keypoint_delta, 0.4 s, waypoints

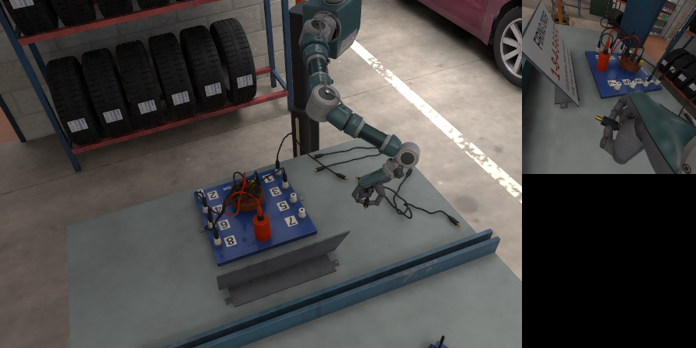R 254 1160 1056, -12 93 -34, -95 0 33, 2, tips 18 37 105, 18 62 106, 6 45 63, -10 43 56, -22 42 51. Base. Camera 1283, -6 68 73, 100 9 0

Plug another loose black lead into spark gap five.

R500502498495500503504500500t502514492i503486493m500499500r501500500l500500500 B466580500
